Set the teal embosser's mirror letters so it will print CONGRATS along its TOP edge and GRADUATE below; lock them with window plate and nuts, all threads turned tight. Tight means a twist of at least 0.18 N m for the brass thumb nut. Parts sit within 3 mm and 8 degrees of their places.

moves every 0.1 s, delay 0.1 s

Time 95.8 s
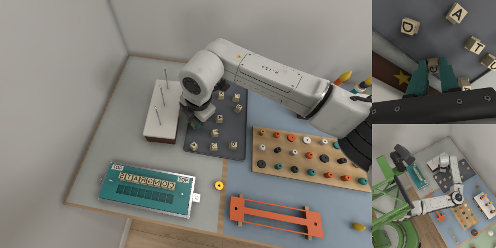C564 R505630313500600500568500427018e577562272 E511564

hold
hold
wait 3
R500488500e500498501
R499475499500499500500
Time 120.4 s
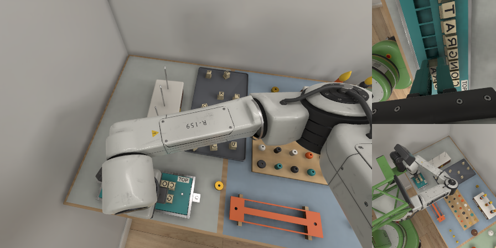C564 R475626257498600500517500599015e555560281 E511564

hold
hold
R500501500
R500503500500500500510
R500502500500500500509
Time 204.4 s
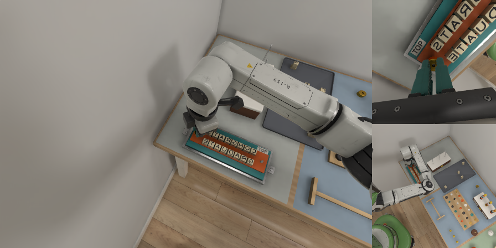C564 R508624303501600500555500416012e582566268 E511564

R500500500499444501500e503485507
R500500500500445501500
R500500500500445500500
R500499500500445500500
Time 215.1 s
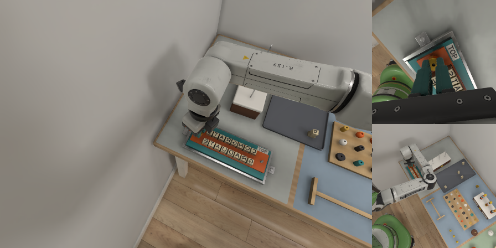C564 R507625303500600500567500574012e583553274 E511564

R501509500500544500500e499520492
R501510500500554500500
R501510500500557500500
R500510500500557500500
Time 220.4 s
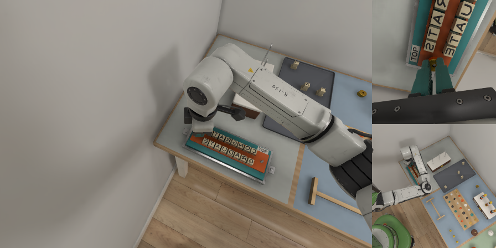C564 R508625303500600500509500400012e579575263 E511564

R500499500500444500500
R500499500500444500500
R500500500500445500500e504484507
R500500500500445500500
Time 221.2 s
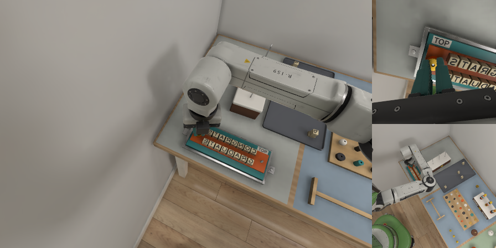C564 R508625303501600500599499513012e583559271 E511564

R500500500500448500500
R500505499500468500500
R500509500500492500500
R500510500500521500500
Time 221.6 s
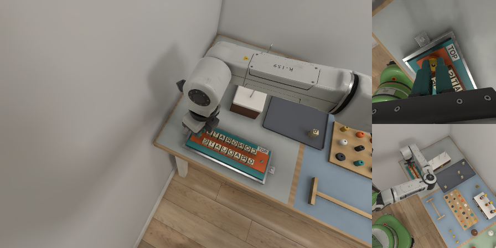C564 R507625303500600500568500574012e583554273 E511564

R501510500500543500500
R501510500500554500500e498523491
R501510500500557500500e497525490
R500510500500558500500e497524489
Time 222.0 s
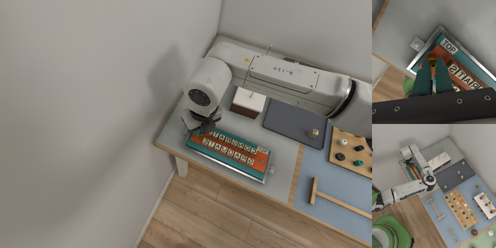C564 R507625303500600500597500522012e583560271 E511564

R500510500500557500500e496523489
R500510500500557500500e495523489
R501510501500557500500e495524488
R501510501500557500500
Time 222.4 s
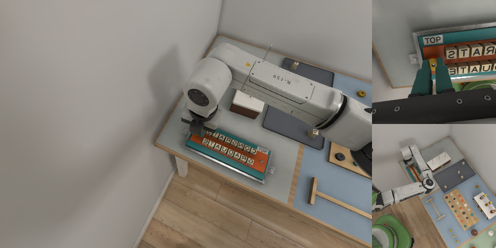C564 R507625303500600500583500444012e582568267 E511564

R501510501500557500500
R501510501500558500500
R501510501500554499500
R501510501500535499500
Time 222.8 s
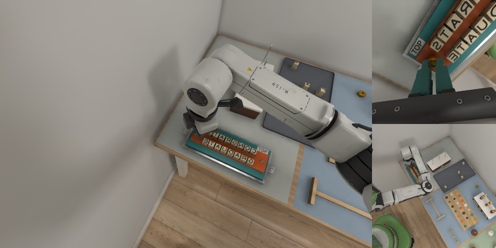C564 R507625303500600500516500401012e579576263 E511564

hold
hold
hold
R502505501
R502500501500498500500
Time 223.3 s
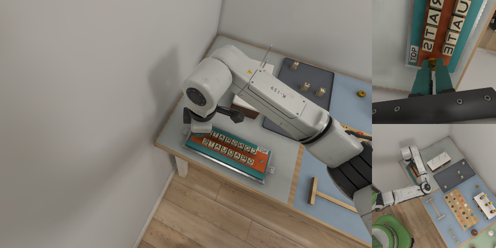C564 R507625303500600500496500400012e578577262 E511564

R502499501500479500500
R501499500500458500500
R500499499500447500500
R500500500500444500500e505483509
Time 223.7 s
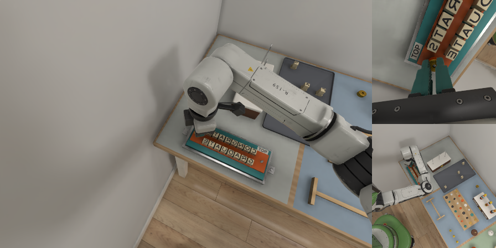C564 R508625303500600500536500407012e581571265 E511564

R500500500500444500500
R500500500500445500500
R500499500500445500500
R500500500500445500500
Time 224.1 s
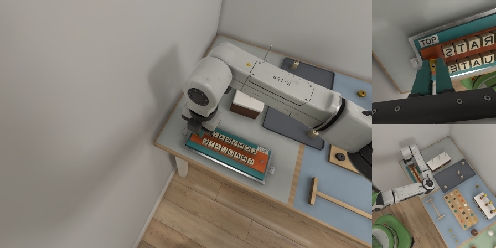C564 R508625303501600500593500463012e583563269 E511564

R500500500500445500500
R500500500499445500500e502486506
R500499500499444500500
R500501500500448501500
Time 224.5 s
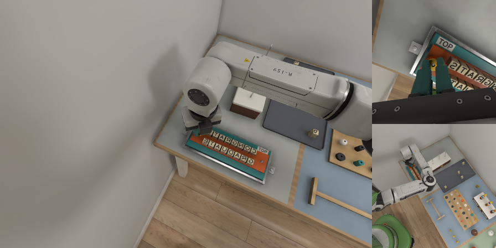C564 R508625303501600500591500542012e583556272 E511564

R500505499500467501500
R500509499500492500500
R500510499500521500500
R501510499500544500500
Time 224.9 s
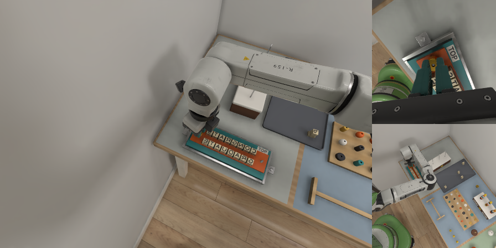C564 R507625303500600500571500570012e583555273 E511564

R501510499500554500500e498522491
R500510500499556500500e497525490
R500510500499557500500e496525489
R500510500500558500500e496524489
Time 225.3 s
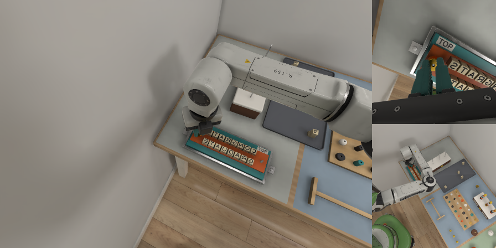C564 R507625303500600500600500502012e583562270 E511564

R500510500500557499500e495524489
R500510500500557500500
R500510500500557500500
R501510500500557500500
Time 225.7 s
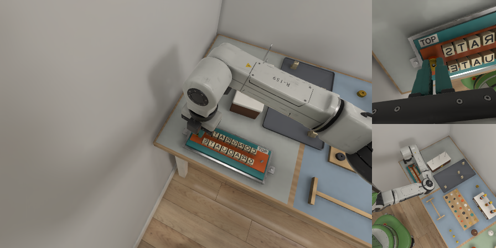C564 R507625303500600500570500428012e581570266 E511564

R501510500500557500500
R501510500500554500500
R501510500500535500500
hold
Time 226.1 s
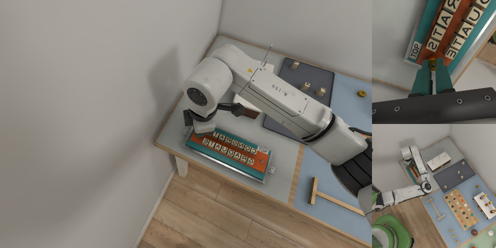C564 R507625303500600500501500400012e579577262 E511564

hold
R501510500500502499500
hold
hold
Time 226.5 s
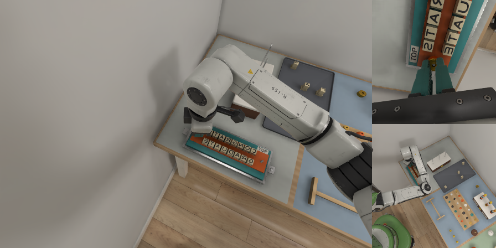C564 R507625303500600500496500400012e578577262 E511564

R501505500
R501500500500497500500
R501499500500478500500
R501499500500458500500
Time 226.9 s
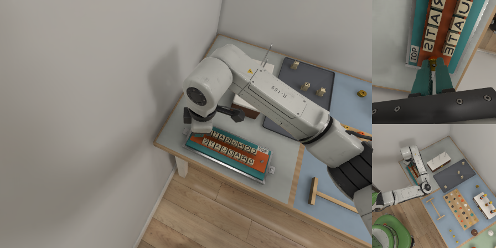C564 R507625303500600500509500400012e579575263 E511564

R501500500500447500500e506482509
R500500500500445500500
R500499500500445500500
R500499500500444500500
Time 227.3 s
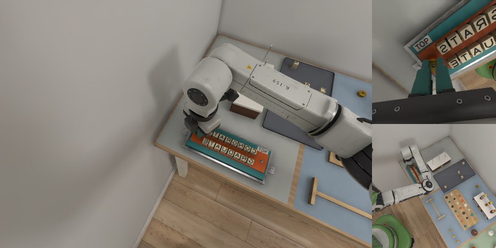C564 R508625303500600500577500436012e582567267 E511564

R500500500500444500500
R500500500500445500500e503485507
R500500500499445500500
R500500500499445500500
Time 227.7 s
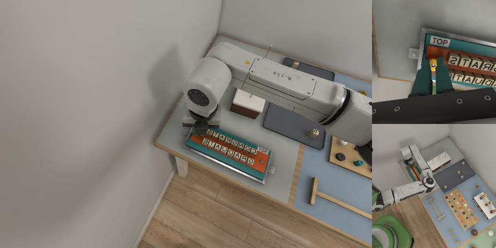C564 R508625303501600500599499513012e583560270 E511564

R500500500500445501500
R500500500500448501500
R500505500500467500500
R500509500500491500500
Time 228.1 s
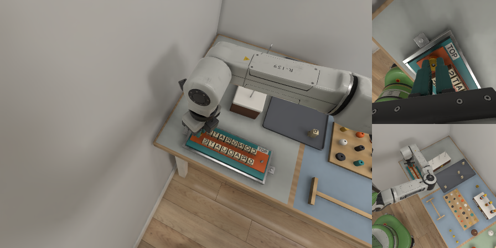C564 R507625303500600500568500573012e583554273 E511564

R500510500500521500500e499514494
R501510499500544500500e499521491
R500510500500554500500e498523491
R500510500500557500500e497523491
